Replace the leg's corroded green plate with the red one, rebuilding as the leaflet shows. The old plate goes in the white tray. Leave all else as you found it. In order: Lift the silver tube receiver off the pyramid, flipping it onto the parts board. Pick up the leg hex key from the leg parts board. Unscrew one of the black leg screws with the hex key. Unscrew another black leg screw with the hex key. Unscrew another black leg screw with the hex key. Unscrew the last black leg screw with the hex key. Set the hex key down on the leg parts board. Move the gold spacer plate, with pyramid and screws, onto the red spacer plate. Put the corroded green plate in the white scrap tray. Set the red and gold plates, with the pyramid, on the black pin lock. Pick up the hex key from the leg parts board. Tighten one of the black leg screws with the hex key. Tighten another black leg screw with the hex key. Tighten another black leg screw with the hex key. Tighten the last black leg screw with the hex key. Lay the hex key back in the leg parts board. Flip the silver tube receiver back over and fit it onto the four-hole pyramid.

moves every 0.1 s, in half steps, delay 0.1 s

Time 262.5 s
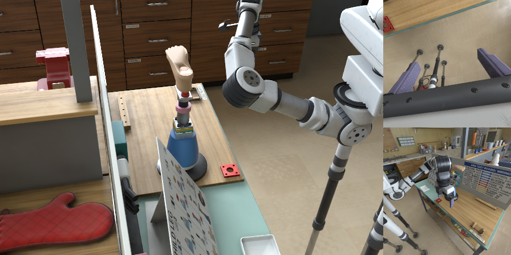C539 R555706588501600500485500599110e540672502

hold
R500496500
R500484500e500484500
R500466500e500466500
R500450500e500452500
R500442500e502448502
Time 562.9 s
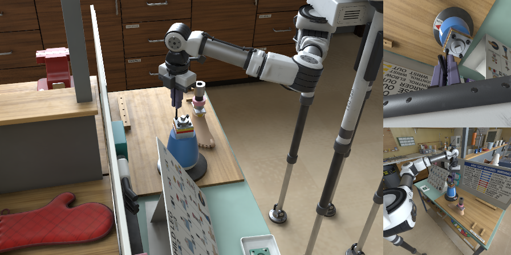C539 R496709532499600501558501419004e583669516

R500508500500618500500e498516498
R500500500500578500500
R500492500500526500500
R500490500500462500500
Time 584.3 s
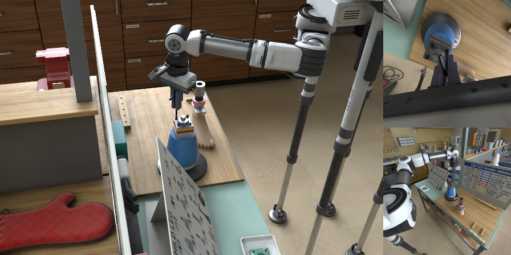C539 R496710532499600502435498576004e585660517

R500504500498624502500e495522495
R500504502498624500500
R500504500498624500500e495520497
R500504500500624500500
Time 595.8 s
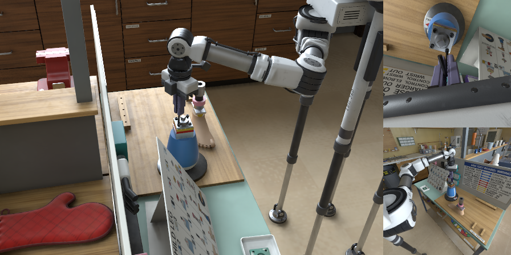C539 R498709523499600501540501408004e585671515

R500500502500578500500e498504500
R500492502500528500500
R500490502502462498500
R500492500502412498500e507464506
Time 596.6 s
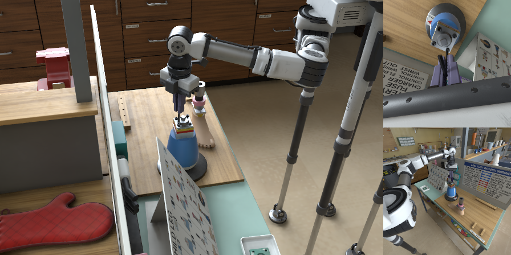C539 R497707524499600502588501453004e587664516

R500500500500382498500
R500498500500380498500e505478505
R500500500502380498500
R500500498500380500500
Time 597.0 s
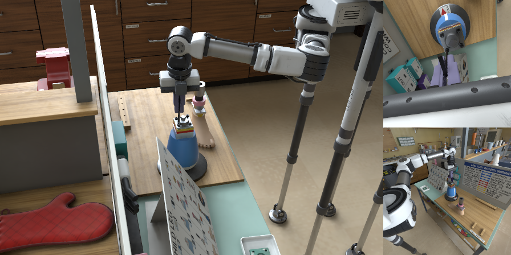C539 R497707524500600502591500542004e587660517

R500500498500380500500
R500500500500380498500e501482506
R500500500502380498500
R500500500500382500500e502474509
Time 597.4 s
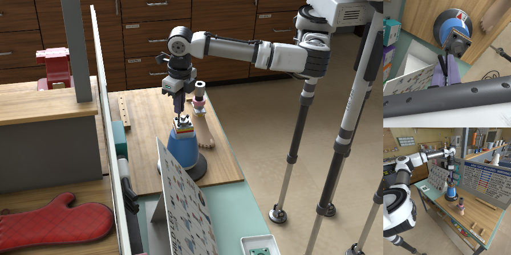C539 R497707523500600502530499595004e588658518

R500500500500380500500
R500498500500380500500e500494502
R500500500502380498500
R500500500502382498500
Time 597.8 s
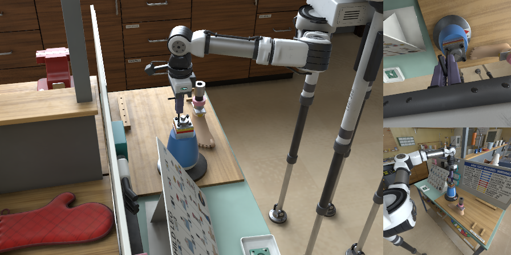C539 R497707523500600501460499591004e588656518

R500500500502380498500
R500500500500380500500e501508496
R500500500500380500500
R500500500500380500500
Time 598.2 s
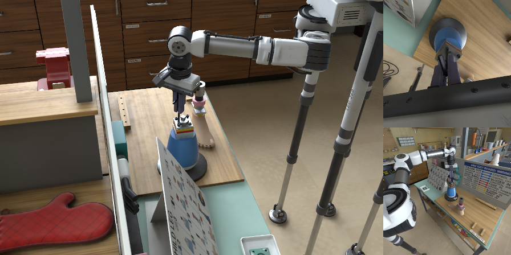C539 R497707523499600502405499532004e588656518

R500500500500380498500e498504500
R500500500502380498500
R500502500502380500500
R500502498500386500500e505478507
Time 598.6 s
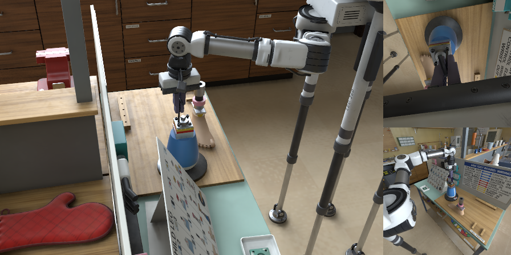C539 R497708523499600502418500443004e588655518

R500504500500418500500
R500506502500456500500
R500510500500484500500
R500512500
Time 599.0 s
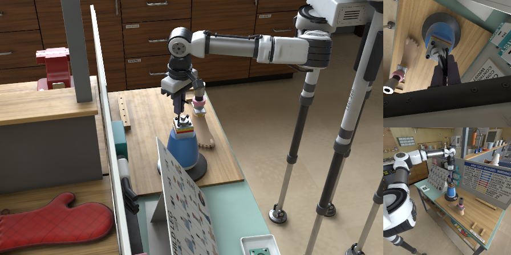C539 R497709523499600501437501422004e588653519

R500508500
R500504500500500500500
R500502500
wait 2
R500502500500546500500e498506498
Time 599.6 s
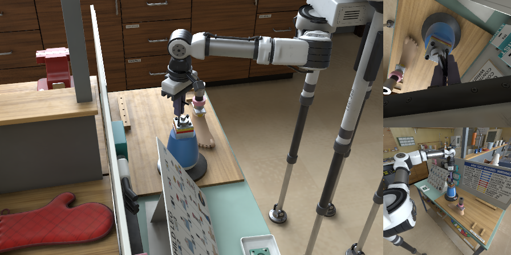C539 R497710523499600501438501422004e588654519

R500504500500592500500
R500504500500620500500e498526491
R500504500500622500500
R500504500500624500500e497524493
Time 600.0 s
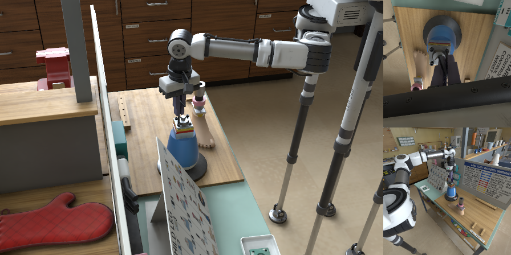C539 R497710523499600501402500481004e588658517

R500504502500622500500
R500504502500622502500
R500504502500622502500e497524493
R500504500500624500500
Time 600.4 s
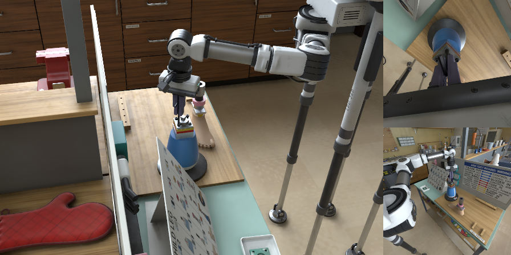C539 R497710523499600501420498560004e587663516

R500504500500624500500e495518497
R500504500500624500500
R500504502500622502500e499518496
R500504502500622502500
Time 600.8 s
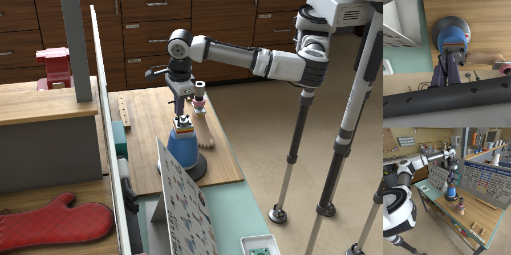C539 R497710523499600501481498598004e587666515

R500504502500622500500e497516497
R500504500500624500500
R500504500500624500500e494514499
R500504500500624502500
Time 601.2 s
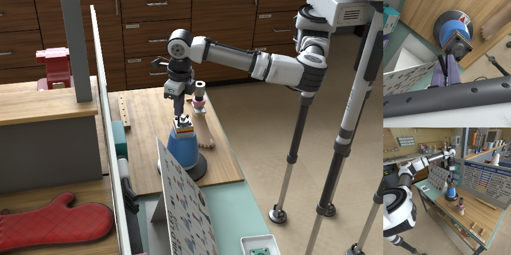C539 R497710523500600501568499573004e586670515

R500504502500622502500e500512498
R500504502500622500500
R500504502500622500500e502496500
R500504500500624500500e506486501
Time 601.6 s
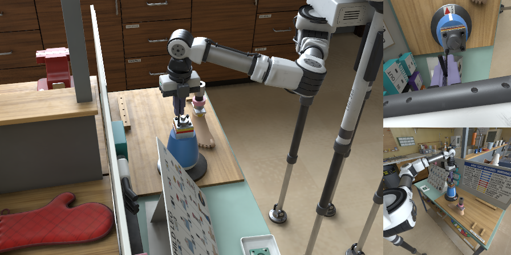C539 R497710523500600501600500498004e585671515

R500504500500624502500
R500504500500624502500e500508498
R500504502500622500500
R500504502500622500500e496512499
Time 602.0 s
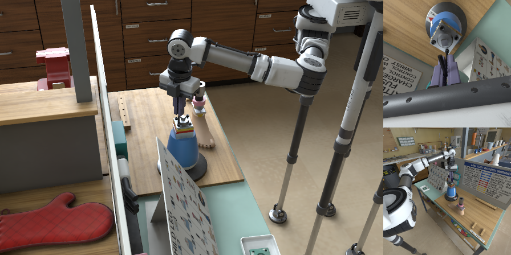C539 R497710523499600501573501431004e586671515

R500502502500614500500
R500494500502576500500
R500486500502526500500
R500486502502460500500e502484502
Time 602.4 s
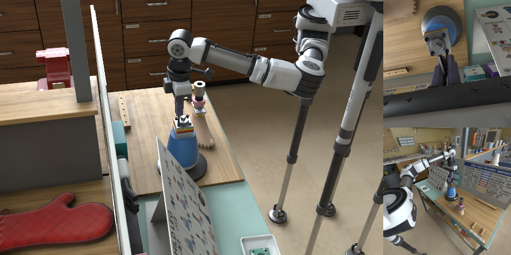C539 R497709523500600502518502402004e585673515

R500492502500408500500e502480502
R500498500500378498500e502482502
R500500498500374498500
R500500498500374498500e502484502
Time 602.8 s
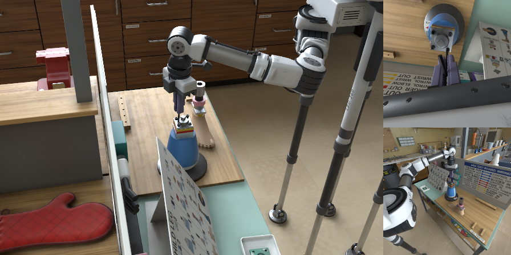C539 R497708524500600502579501438004e585669515

R500500500500374500500
R500498500500372500500e505478503
R500500500500372498500
R500500500500372498500e503478505
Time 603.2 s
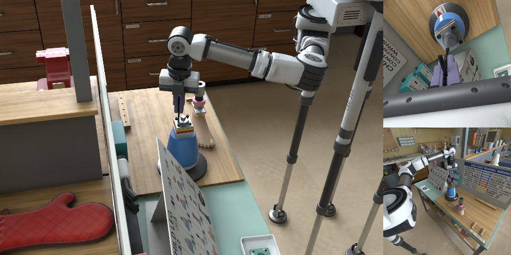C539 R497708523500600501598500521004e586666516

R500500500500374500500
R500500498500374500500e505478503
R500500500502374498500
R500500500502372498500e505478505
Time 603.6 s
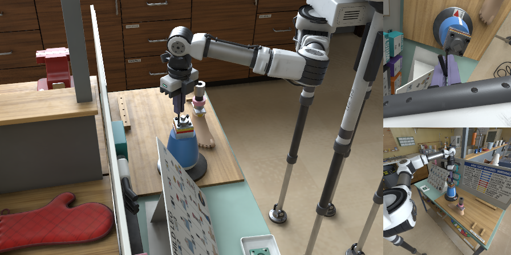C539 R497708523499600501547499588004e587662516

R500500500500372498500
R500498500500374500500
R500500500500374500500
R500500500502374500500e503482505
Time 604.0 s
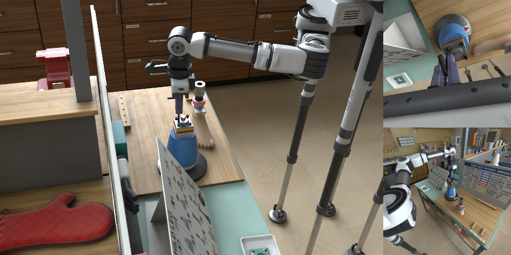C539 R497708524499600501473499596004e588659517

R500498500502372498500
R500498500502372498500e502474509
R500500500500374498500
R500500500500374500500e500500500
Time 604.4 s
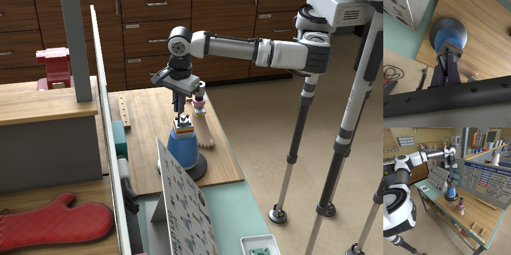C539 R497708523500600502405499530004e588654519

R500500500500374500500
R500502500502372500500
R500504500500380498500e498508498
R502506500500414498500
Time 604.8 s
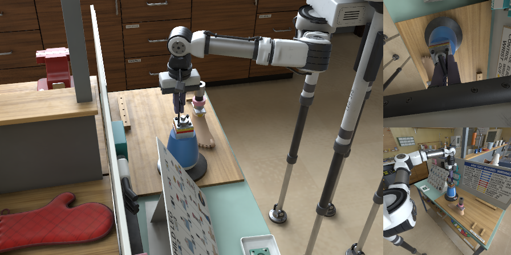C539 R497708523499600501415500447004e588655518

R500506500500452500500
R500508498
R500510500
R500510500500500500500
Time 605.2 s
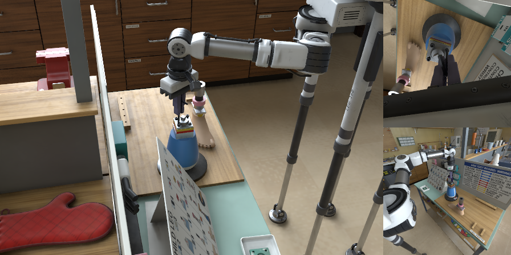C539 R497709523499600501428500430004e588657518

hold
hold
R500504500500550500500
R500504500500598500500
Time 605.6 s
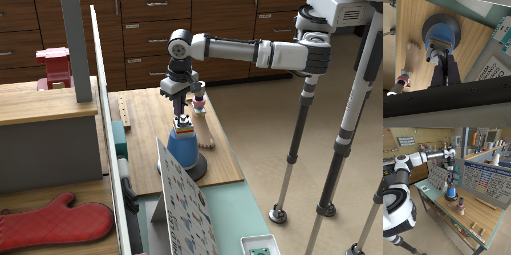C539 R497710523499600501427500431004e588658517

R500504500500628500500e495526493
R500504502500630500500
R500504502500630500500e495522495
R500504502500630500500
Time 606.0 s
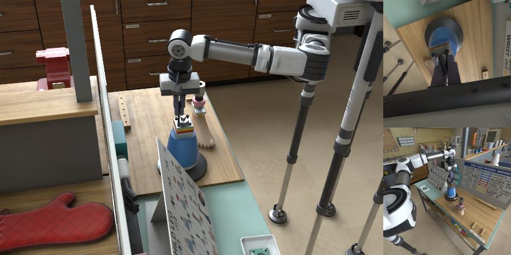C539 R497710523499600501402499519004e587663516

R500504500500632500500e497522495
R500504500500632500500
R500504500500632500500e501520496
R500504502500630500500
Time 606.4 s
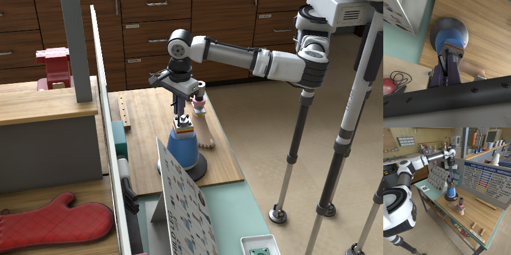C539 R497710523500600501454499589004e586667515

R500504502500630502500e497514497
R500504502500630502500
R500504500500632500500e498516498
R500504500500632500500
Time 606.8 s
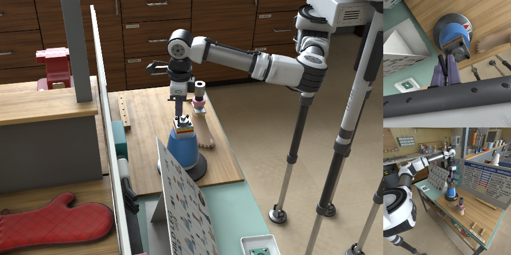C539 R497710523499600501539499592004e586670515

R500504500500632500500e494514499
R500504502500630502500e500496500
R500504502500630502500e506484501
R500504502500630502500
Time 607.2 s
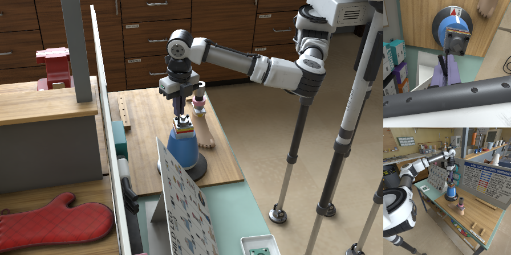C539 R497710523499600501596500528004e586670515

R500504500500632500500e498508500
R500504500500632500500
R500504500500632500500e500514498
R500504502500632502500e502490500
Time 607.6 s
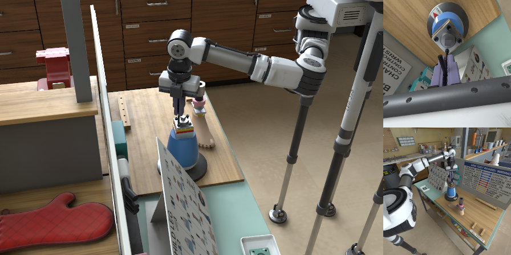C539 R497710523500600501582501442004e585672515

R500504502500630502500e504484501
R500502500500622502500
R500494500500582500500
R500486500500528500500e500492502
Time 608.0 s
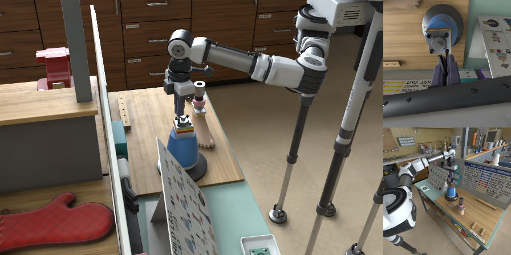C539 R497710523499600501518501402004e586671515

R500484502500458500500e499480504
R500492500500406500500e502484502
R500500500502380498500e502484502
R500502500502374498500
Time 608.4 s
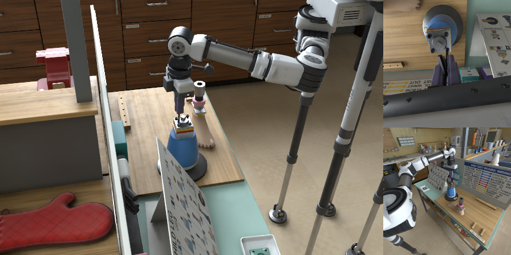C539 R497708524499600501554501416004e586668515

R500500500500374498500e501480504
R500498500500374500500
R500498500500374500500e507478504
R500500500500374498500
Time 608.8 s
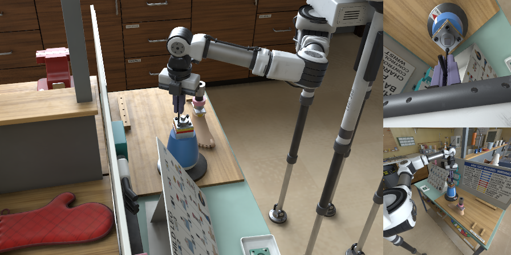C539 R497708524499600502599501487004e587664516

R500500500500374498500e503474507
R500500500500372498500
R500500498500372500500
R500500500502372500500
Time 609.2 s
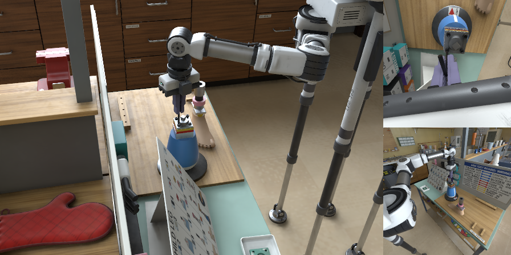C539 R497708524500600501573499568004e587660517

R500500500502374498500e503484505
R500500500502374498500
R500498500500374498500e502472509
R500500500500372498500
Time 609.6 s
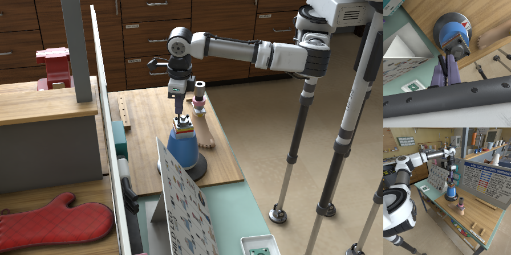C539 R497708524499600502495498600004e588657518

R500498500500372500500e502496500
R500500500500374500500
R500500500502374500500
R500500500502374498500
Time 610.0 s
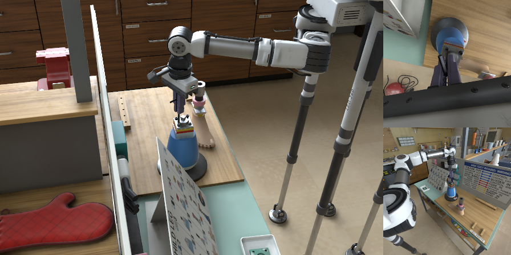C539 R497708523500600501420499560004e588655518

R500500500502372498500e498508498
R500500500500372498500
R500502500500372500500
R500504500500380500500e500504498
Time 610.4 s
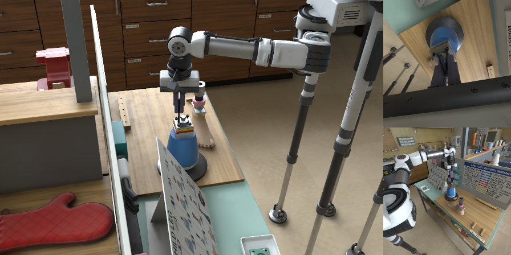C539 R497708523500600502403500477004e588655518

R500504500500414500500
R500508500500454498500
R500510500500482500500
R500512500
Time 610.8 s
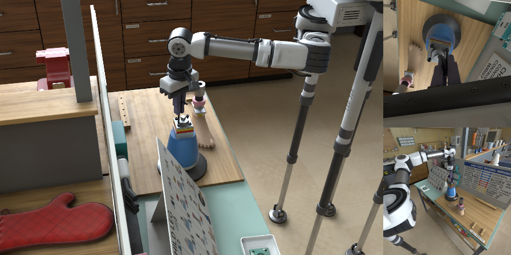C539 R497709523500600501427501431004e588657518

R500508500
hold
hold
R500504500500550500500
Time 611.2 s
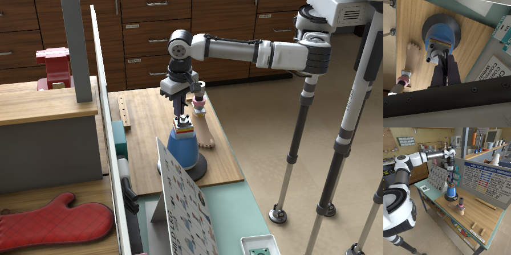C539 R497710523499600501427500432004e588657518

R500504500500600500500e499520494
R500504500500628500500
R500504500500630500500e497526493
R500504502500630500500
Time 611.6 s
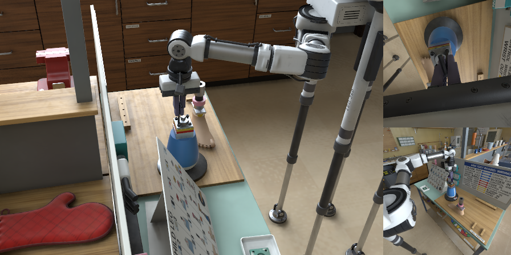C539 R497710523499600501401499510004e588661516

R500504502500630500500e497522495
R500504502500630500500
R500504500500630500500e499520496
R500504500500632500500
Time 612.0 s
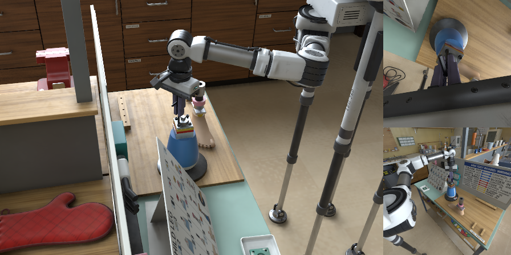C539 R497710523500600501436499576004e587666515

R500504500500632502500e499518496
R500504502500630502500
R500504502500630500500e498516498
R500504502500630500500
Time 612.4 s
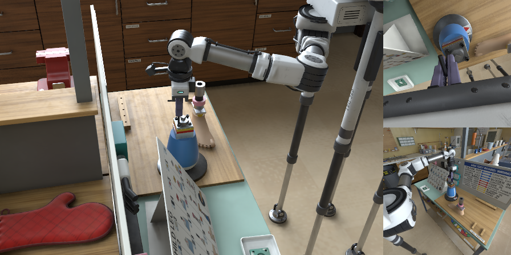C539 R497710523499600501519499598004e586669515

R500504500500632500500e494516499
R500504500500632500500
R500504502500630500500e496514499
R500504502500630502500e502490500
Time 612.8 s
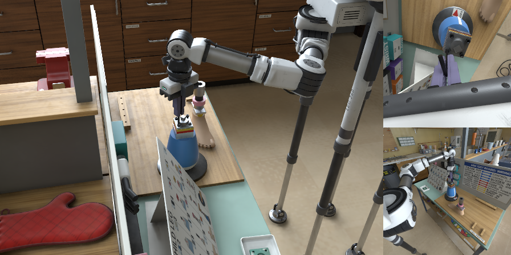C539 R497710523500600501593500538004e585672515

R500504502500632502500e504484501
R500504500500632502500e504498499
R500504500500630500500e496510499
R500504500500628500500
